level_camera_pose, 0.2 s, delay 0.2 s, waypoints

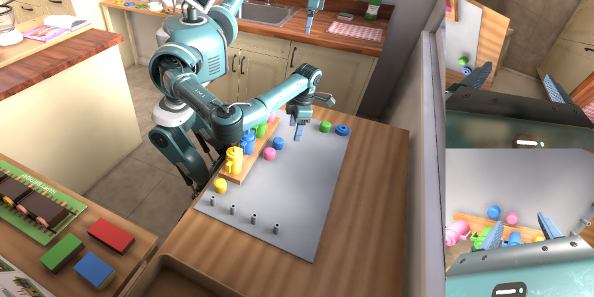R 254 603 751, 0 100 1, -1 1 -100, 72. L 401 450 1331, 0 100 0, 31 0 95, 110. Base. Camera 791, 0 68 74, 100 0 0
R564651438500600501499501400072 L600612583500600500531500595110 B500500500

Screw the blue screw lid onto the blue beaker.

R591650427500600501500501400072 L600613583500600500531500595110
